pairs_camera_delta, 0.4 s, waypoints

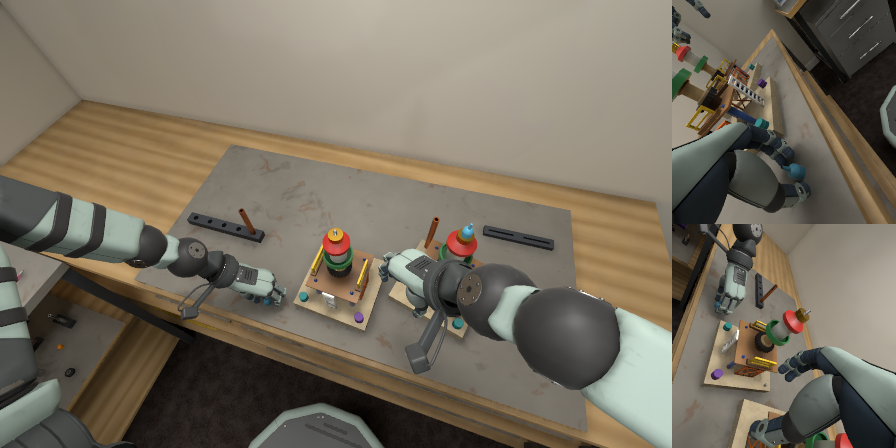R 103 107 487, 7 55 83, -51 -70 50, 59, tips 12 4 104, 20 75 105, 5 75 105, -8 34 56. L -151 164 683, 8 55 83, -100 2 8, 31, tips 13 -18 105, 20 -61 105, 5 -61 105, -8 -34 55. Base. Camera 675, -7 -55 -83

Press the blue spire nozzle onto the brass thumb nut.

R: position x=+0 y=+0 z=+0 grip=+1 thumb thumb_x=+0 thumb_y=+0 thumb_z=+0 index index_x=+0 index_y=+0 index_z=+0 middle middle_x=+0 middle_y=+0 middle_z=+0 ring ring_x=+0 ring_y=+0 ring_z=+0 | L: position x=+0 y=+1 z=+1 rotation rx=+0.1 ry=+0.0 rz=+0.0 grip=-2 thumb thumb_x=+0 thumb_y=-3 thumb_z=+0 index index_x=+0 index_y=+1 index_z=+0 middle middle_x=+0 middle_y=+1 middle_z=+0 ring ring_x=+0 ring_y=+0 ring_z=+0 | base forward=+0 left=+0 turn_left=+0.0
